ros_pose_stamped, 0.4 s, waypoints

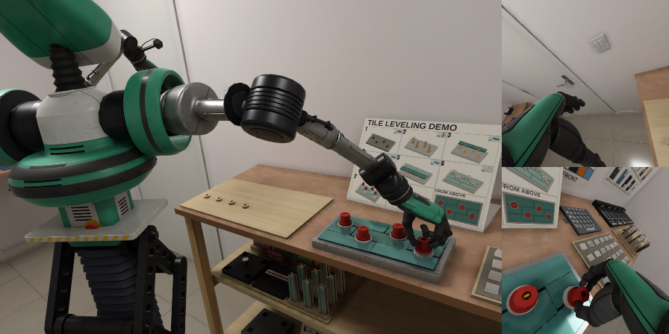R 64 -772 920, 0 0 -100, -5 -100 0, 27, tips 15 26 124, 24 68 125, 7 68 125, -10 40 66, -21 39 59. L 547 61 1295, 0 0 -100, -100 0 0, 96, tips 15 12 123, 21 -106 124, 4 -106 125, -13 -107 122, -28 -104 102. Base. Camera -705 -555 1412, 92 21 -33, 18 -97 -13
right_pose: {position: {x: 0.0642, y: -0.7716, z: 0.9203}, orientation: {x: -1.000, y: 0.023, z: 0.000, w: 0.001}}
right_gripper: {position: 0.0271}
right_thumb: {thumb_x: 0.0147, thumb_y: 0.0259, thumb_z: 0.1241}
right_index: {index_x: 0.0238, index_y: 0.0678, index_z: 0.1251}
right_middle: {middle_x: 0.0066, middle_y: 0.0682, middle_z: 0.1248}
right_ring: {ring_x: -0.0097, ring_y: 0.0403, ring_z: 0.0658}
right_little: {little_x: -0.0214, little_y: 0.0390, little_z: 0.0594}
left_pose: {position: {x: 0.5474, y: 0.0606, z: 1.2948}, orientation: {x: 0.707, y: -0.707, z: 0.000, w: 0.000}}
left_gripper: {position: 0.0960}
left_thumb: {thumb_x: 0.0151, thumb_y: 0.0120, thumb_z: 0.1231}
left_index: {index_x: 0.0211, index_y: -0.1057, index_z: 0.1242}
left_middle: {middle_x: 0.0040, middle_y: -0.1062, middle_z: 0.1253}
left_ring: {ring_x: -0.0125, ring_y: -0.1069, ring_z: 0.1215}
left_little: {little_x: -0.0281, little_y: -0.1044, little_z: 0.1022}
base: {forward: 0.0000, left: 0.0000, turn_left: 0.000}

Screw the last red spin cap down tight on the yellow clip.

right_pose: {position: {x: 0.0648, y: -0.7722, z: 0.9194}, orientation: {x: -0.998, y: 0.064, z: -0.001, w: 0.000}}
right_gripper: {position: 0.0245}
right_thumb: {thumb_x: 0.0149, thumb_y: 0.0244, thumb_z: 0.1239}
right_index: {index_x: 0.0239, index_y: 0.0659, index_z: 0.1252}
right_middle: {middle_x: 0.0066, middle_y: 0.0642, middle_z: 0.1248}
right_ring: {ring_x: -0.0107, ring_y: 0.0403, ring_z: 0.0659}
right_little: {little_x: -0.0212, little_y: 0.0390, little_z: 0.0594}
left_pose: {position: {x: 0.5481, y: 0.0605, z: 1.2947}, orientation: {x: 0.707, y: -0.707, z: 0.000, w: 0.001}}
base: {forward: -0.0001, left: 0.0000, turn_left: 0.000}
